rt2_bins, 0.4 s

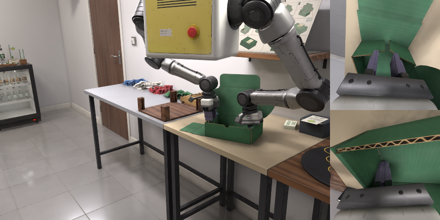R 332 -131 33, 0 -20 -98, -2 98 -20, 0. L 326 90 78, -1 -8 -100, 100 0 -1, 32. Base. Camera -901 -558 540, 76 58 -29, 60 -80 -4

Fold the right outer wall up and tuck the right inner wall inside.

0 128 126 116 122 128 129 253 128 128 128 128 128 128 170 128 128 128
